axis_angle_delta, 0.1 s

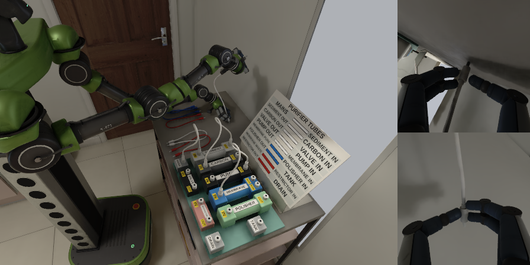R 828 319 1243, 48 85 -22, -54 48 69, 6, tips 0 -12 127, 12 11 130, -12 12 130. L 799 296 879, 54 -67 -50, 56 74 -38, 15, tips 0 17 129, 12 -16 131, -12 -16 131. Base. Camera 491 -695 1757, 9 71 -70, 99 -12 1

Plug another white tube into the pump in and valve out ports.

right position: 0.0 0.0 0.0; gripper: 0.0; thumb: 0.0 1.1 -0.6; index: 0.0 -1.0 -0.5; middle: 0.0 -1.0 -0.5
left position: 0.0 0.0 0.1; gripper: 0.6; thumb: 0.0 -0.5 0.0; index: 0.0 0.5 0.0; middle: 0.0 0.5 0.0
base: 0.0 0.0 0.0
